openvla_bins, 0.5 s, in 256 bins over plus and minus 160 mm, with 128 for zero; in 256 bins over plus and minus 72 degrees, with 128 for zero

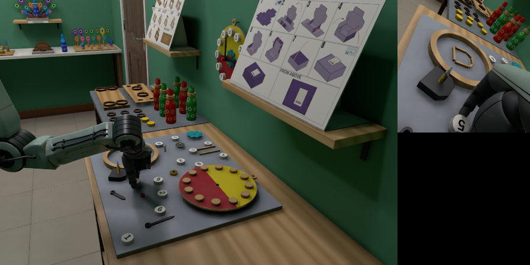R -207 153 1031, -2 91 41, 2 -41 91, 14, tips 20 33 148, 20 78 150, 9 54 76, -13 51 68. Base. Camera 610, 2 -91 -42

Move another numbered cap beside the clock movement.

128 130 129 128 128 128 0 127 122 129 127 134 129 128 128 128 128 128 128 128 128 128
